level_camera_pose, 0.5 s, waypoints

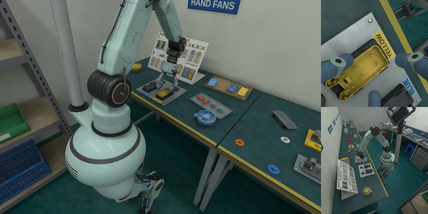R 18 501 803, -28 92 -28, -94 -20 29, 62, tips 0 -39 147, 34 19 147, -34 20 146. Base. Camera 572, 0 63 78, 100 0 0
R505625451472592472406480529062t500500500i500500500m500500500 B500500500

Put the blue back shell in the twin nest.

R507625451469591474410480539051t500507499i493496498m508496498
